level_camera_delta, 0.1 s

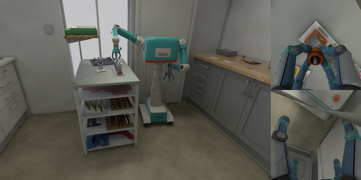R 521 776 2092, 0 100 -1, 8 1 100, 126, tips 0 -73 123, 72 0 123, 0 72 123, -72 0 123. L -210 398 1704, 0 100 0, 97 0 24, 27, tips 0 19 122, 20 0 122, 0 -21 122, -20 0 122. Base. Camera 1356, 1 42 91, 100 -2 0

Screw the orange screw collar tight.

L500500500501559500485t500487494i481500491m500520490r519500491 B500500500
